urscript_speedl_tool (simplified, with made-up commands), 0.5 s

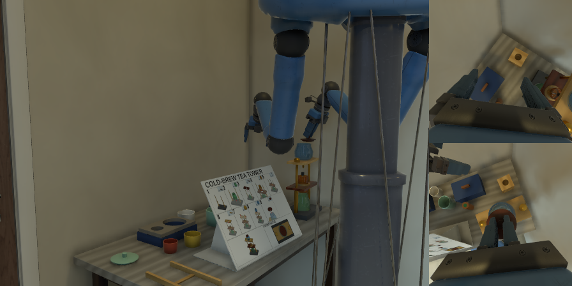R 426 156 1742, -32 88 34, 72 0 69, 16. L 200 195 1820, -6 86 50, 97 17 -19, 94. Base. Camera 531, 0 11 99, 100 0 0

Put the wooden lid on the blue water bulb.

right: speedl(in_tool([0.005, 0.002, 0.007, 0.00, 0.00, 0.00]), a=5)
right: rq_move(234)
left: speedl(in_tool([0.000, 0.000, 0.000, 0.00, 0.00, 0.00]), a=5)
left: rq_move(0)
set_base([0.000, 0.000, 0.000])
